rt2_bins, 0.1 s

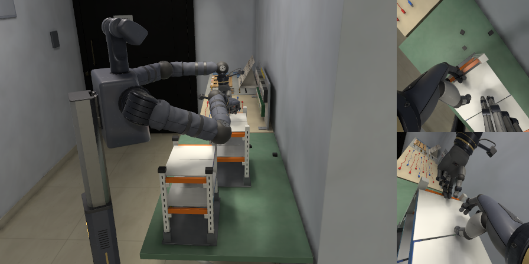R 616 164 314, 32 22 -92, 78 50 38, 40, tips 15 19 124, 24 74 125, 6 74 125, -10 40 66, -21 39 60. L 644 250 320, -27 -68 -68, -38 -58 72, 40, tips 15 -19 124, 24 -74 125, 7 -73 125, -10 -40 66, -21 -39 60. Base. Camera -176 -1412 903, 34 87 -36, 93 -37 -4

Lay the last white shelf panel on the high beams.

0 130 127 128 128 128 128 147 128 128 128 128 128 128 128 128 128 128 128 128 128 128 128 129 127 128 128 128 128 147 128 128 128 128 128 128 128 128 128 128 128 128 128 128 128 128 128 128
